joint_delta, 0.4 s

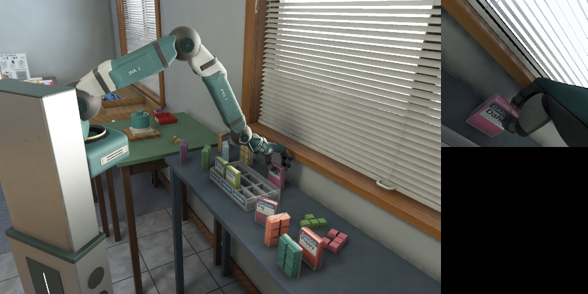R joints 49 57 97 -29 -5, 509 -495 88, 16 -27 -95, 68 -66 31, 20, tips 15 27 124, 21 60 125, 4 64 124. Torso joints 777. Base. Camera -582 -727 643, 84 37 -39, 41 -91 2

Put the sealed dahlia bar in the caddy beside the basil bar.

R474364625531525485t503528490i499482493m501492498
